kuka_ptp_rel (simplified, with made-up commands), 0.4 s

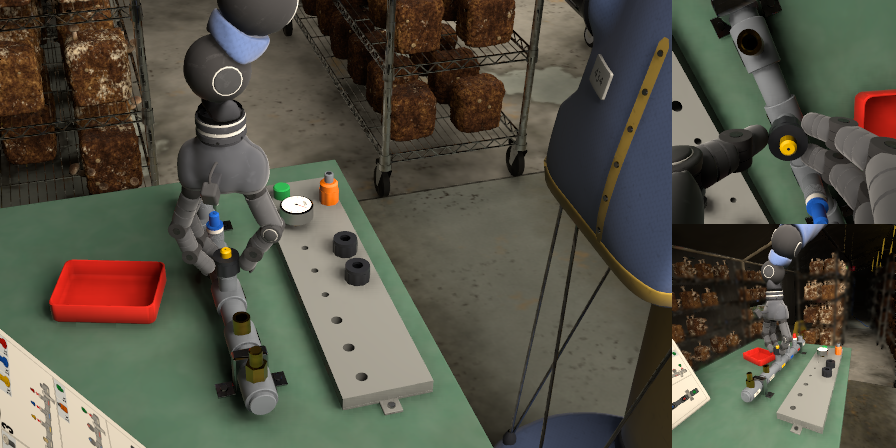R joints 136 5 -136 108 -39 32 -147, 705 50 88, 1 0 -100, 91 -41 1, 28, tips 0 -25 176, 15 25 178, -15 26 179. Torso joints 570. Camera 832 1075 862, -21 -79 -58, -97 25 1

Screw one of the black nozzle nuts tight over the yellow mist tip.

PTP_REL {A1 -5.73, A2 4.10, A3 8.77, A4 -1.38, A5 -12.17, A6 -2.35, A7 39.25}
GRIP(9.8)
SET_thumb({thumb_x 0.0, thumb_y 20.1, thumb_z -10.3})
SET_index({index_x 0.0, index_y -14.3, index_z -6.6})
SET_middle({middle_x 0.0, middle_y -14.5, middle_z -7.0})
SET_torso({t1 -0.9})
